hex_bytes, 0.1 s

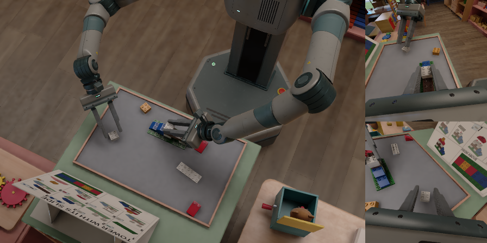R -244 1526 668, 32 68 -66, -90 0 -44, 46. L -32 1506 679, -72 60 35, 44 0 90, 30. Base. Camera 2365, 1 91 42, 100 -1 0

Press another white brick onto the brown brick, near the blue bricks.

800800800800800800A487EA801810800800800FFF800800800
